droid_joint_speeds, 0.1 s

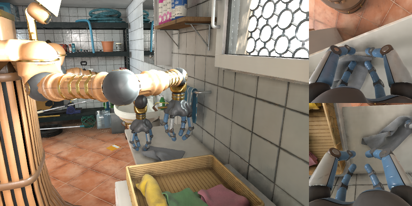R joints 58 95 -92 107 94 -87 8, 658 -322 190, 0 0 -100, 76 64 0, 48, tips 0 -34 179, 34 0 179, 0 34 179, -34 0 179. L joints 23 79 -101 110 75 -83 20, 550 -39 20, 1 -1 -100, -36 93 -1, 48, tips 0 34 179, 34 0 179, 0 -34 179, -33 0 179. Torso joints 279. Base. Camera 253 -1242 611, 29 92 -25, 95 -30 -1

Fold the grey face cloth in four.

[-0.15, -0.03, -0.02, 0.02, -0.11, 0.04, 0.25, 0.76, 0.000, 0.000, 0.000, 0.000, 0.000, 0.000, 0.000, 0.000, 0.000, 0.000, 0.000, 0.000, 0.13, 0.05, -0.05, 0.15, -0.01, -0.05, -0.17, 0.75, 0.000, 0.000, 0.000, 0.000, 0.000, 0.000, 0.000, 0.000, 0.000, 0.000, 0.000, 0.000, 0.000, 0.000, 0.000, 0.00]
